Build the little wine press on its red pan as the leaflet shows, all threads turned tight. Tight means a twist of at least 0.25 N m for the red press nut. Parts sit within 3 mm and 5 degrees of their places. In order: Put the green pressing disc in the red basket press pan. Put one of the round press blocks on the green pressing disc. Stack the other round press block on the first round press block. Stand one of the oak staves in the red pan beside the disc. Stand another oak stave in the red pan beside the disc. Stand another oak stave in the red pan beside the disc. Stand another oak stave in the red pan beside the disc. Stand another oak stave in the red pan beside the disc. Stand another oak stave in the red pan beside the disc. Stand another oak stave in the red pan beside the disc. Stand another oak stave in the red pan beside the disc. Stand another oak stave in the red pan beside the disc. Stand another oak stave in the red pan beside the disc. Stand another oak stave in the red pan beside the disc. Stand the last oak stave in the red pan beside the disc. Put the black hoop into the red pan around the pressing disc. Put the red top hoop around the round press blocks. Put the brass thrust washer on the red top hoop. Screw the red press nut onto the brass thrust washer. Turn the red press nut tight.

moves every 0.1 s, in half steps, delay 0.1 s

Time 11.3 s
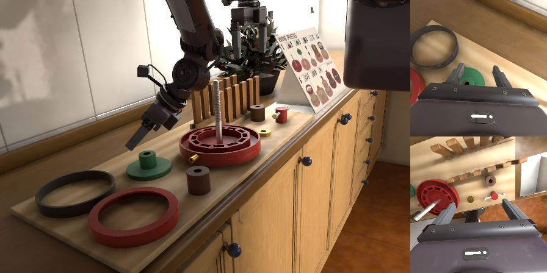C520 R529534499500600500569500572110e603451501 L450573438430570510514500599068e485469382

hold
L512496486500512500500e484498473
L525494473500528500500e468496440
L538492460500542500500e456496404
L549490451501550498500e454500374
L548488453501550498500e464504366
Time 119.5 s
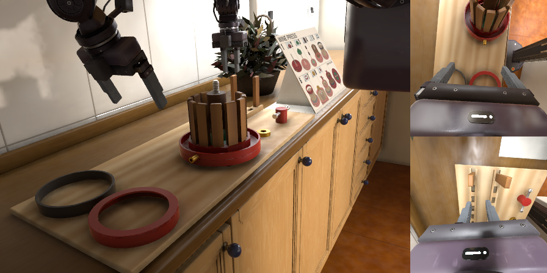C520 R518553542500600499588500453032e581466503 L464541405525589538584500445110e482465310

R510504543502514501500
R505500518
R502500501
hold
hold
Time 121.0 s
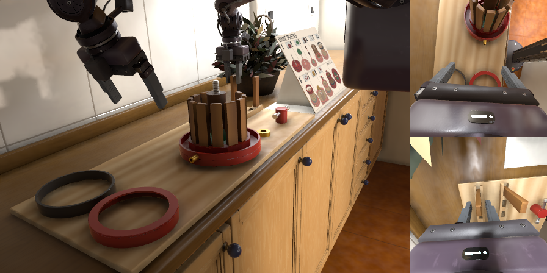C520 R520565552500600500582500443030e576476503 L464541405525589538584500445110e482465310

hold
R504498498
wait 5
R503498495
R504498493
hold
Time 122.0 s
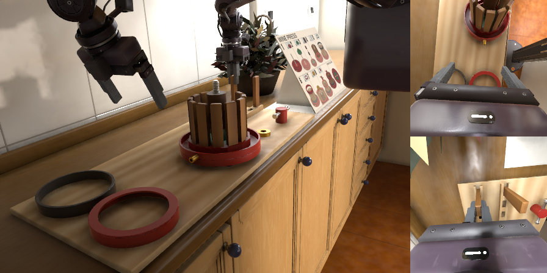C520 R520565552500600500582500443011e576476503 L464541405525589538584500445110e482465310

hold
R504470498
R501442491500502500500
R495430463500512500500
R491438430500524500500
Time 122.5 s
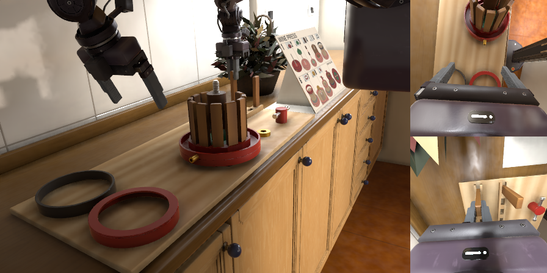C520 R520559551500600500582500443011e577473503 L464541405525589538584500445110e482465310

R486464405500534500500
R482488390500540500500
R480498386500542500500e504486498
R480500386498544499500e491482492
R478500385498544499500e482484488
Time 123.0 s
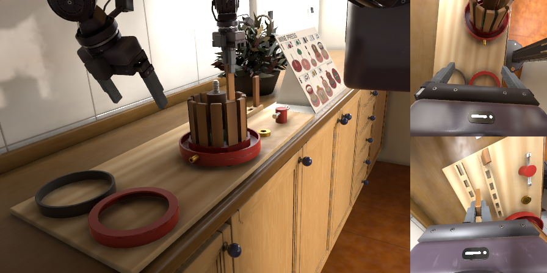C520 R515551526500600501560501420011e585466505 L464541405525589538584500445110e482465310

R478498385499542502500e477488487
R479498383499542502500e472482481
R481498384499544502500e464484478
R481498384500544500500e456488476
R480500389500542500500e451488470
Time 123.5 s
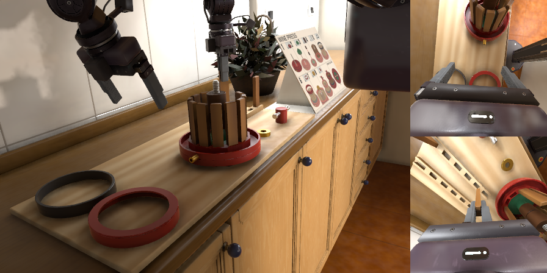C520 R508551494500600501523501403011e580462501 L464541405525589538584500445110e482465310

R482502400498536499500e454494472
R487502415497528501500e461502476
R494506436499516502500
R500510460
R502506482
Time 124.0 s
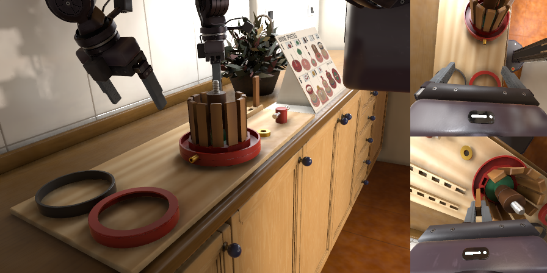C520 R503552469500600501494501400011e570460494 L464541404525589538584500445110e482465310

hold
R504500501
hold
hold
hold
R503500502
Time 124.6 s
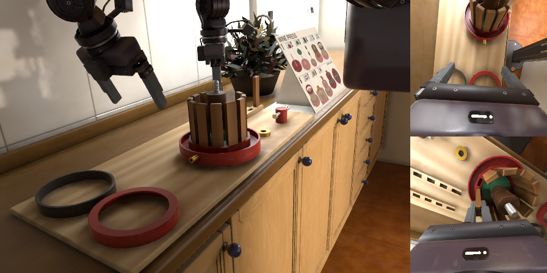C520 R503553466500600501494501400011e569461494 L464541404525589538584500445110e482465310

R502500504
hold
R503498502
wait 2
R503504499
R503510499
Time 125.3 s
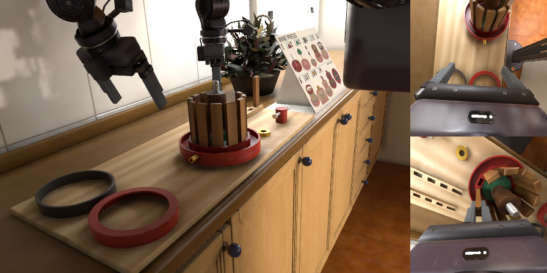C520 R503553467500600501494501400011e569461494 L464541404525589538584500445110e482465310

R503518499
R503522499
R503522502
R503516502500500500516
R504510501
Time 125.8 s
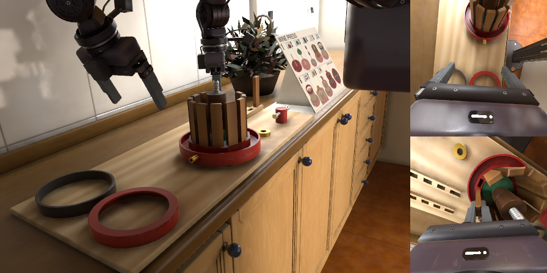C520 R503559467500600501494501400011e567464495 L464541404525589538584500445110e482465310

R503504499
R503502499
hold
hold
hold
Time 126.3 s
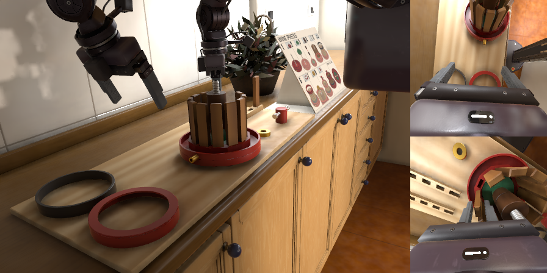C520 R503560467500600501494501400027e567465495 L464541404525589538584500445110e482465310

hold
hold
R504468501
R506436506500498500505e514462493
R520414532500486500500e537434491
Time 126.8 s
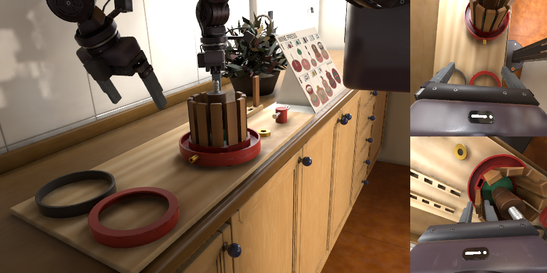C520 R503555467500600501494501400027e568463495 L464541405525589538584500445110e482465310

R536408562500470500500e559436501
R549428590500460500500e569460515
R555460609498454499500e568482521
R557498617498452499500e561498524
R559526618500454500500e553518528
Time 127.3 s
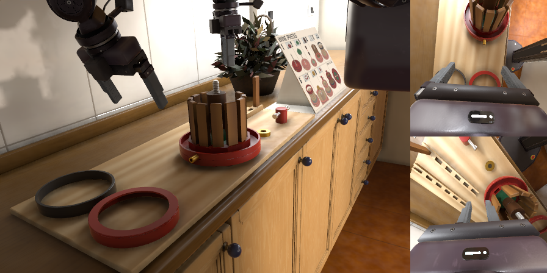C520 R514538488499600500527500404032e585450497 L464541404525589538584500445110e482465311

R559538618501454498500
R558538615501454498500
R558536615502454501500
R557536612502454501500e531540523
R552532602502458501500e517542521
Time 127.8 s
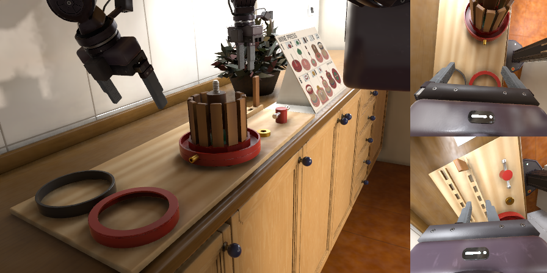C520 R531549524500600500568500427032e601459505 L464541405525589538584500445110e482465310

R545528585501466498500e509536516
R531520561501474498500
R521512538500482500500
R511504517502492501500
hold
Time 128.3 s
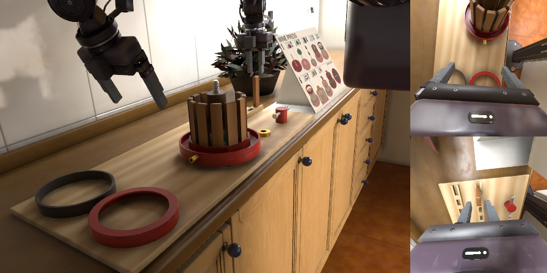C520 R539555540500600499582500443032e603464507 L464541405525589538584500445110e482465310

hold
hold
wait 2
R501498496
R499498494
hold
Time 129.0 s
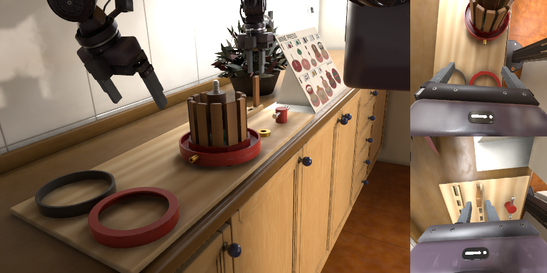C520 R539555540500600500582500443032e603464507 L464541405525589538584500445110e482465311

hold
hold
R502516497e492516504
R502536497e492530509
R504544498e490530508
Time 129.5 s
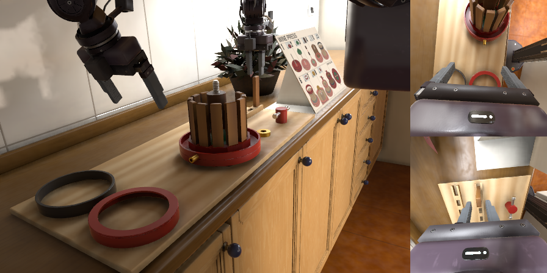C520 R538557539500600500582500443032e603465508 L464541405525589538584500445110e482465311

R501538498500498500474e488528507
R501526498e488518504
R502514497
R502504497
hold
